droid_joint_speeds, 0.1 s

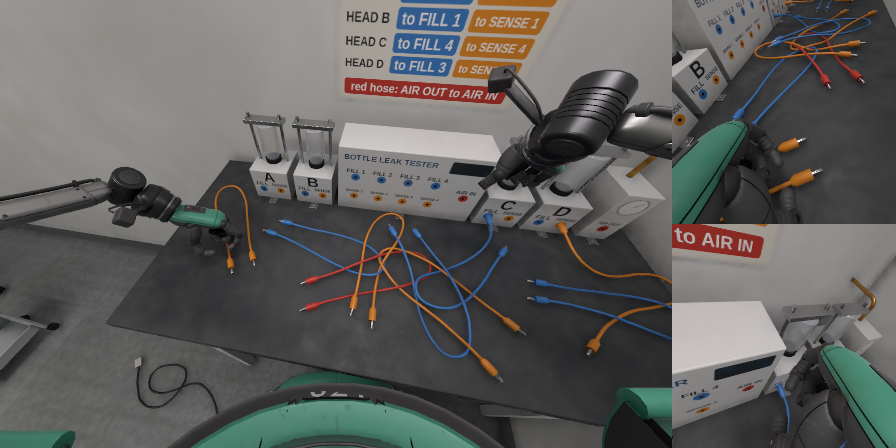R joints 106 77 -100 130 53 -89 114, 460 -304 1050, 22 15 -96, 57 -82 0, 13, tips 18 27 107, 17 67 108, 7 43 74, -10 40 66, -21 40 59. L joints 83 71 -104 92 133 -59 -59, 397 266 880, -35 -16 -92, -40 92 0, 13, tips 17 -27 107, 17 -67 108, 7 -43 74, -10 -40 66, -21 -39 60. Torso joints 299. Base. Head 0 47. Camera 109 0 1349, 63 0 -78, 0 -100 0

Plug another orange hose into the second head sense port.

[0.00, 0.00, 0.00, 0.01, 0.00, 0.00, 0.00, 0.86, 0.000, 0.000, 0.000, 0.000, 0.000, 0.000, 0.000, 0.000, 0.000, 0.000, 0.000, 0.000, 0.000, 0.000, 0.000, -0.09, 0.04, -0.03, 0.16, -0.06, 0.17, 0.02, 0.86, 0.000, 0.000, 0.000, 0.000, 0.000, 0.000, 0.000, 0.000, 0.000, 0.000, 0.000, 0.000, 0.000, 0.000, 0.000, 0.000, 0.000, 0.000, 0.00, 0.00, 0.00]
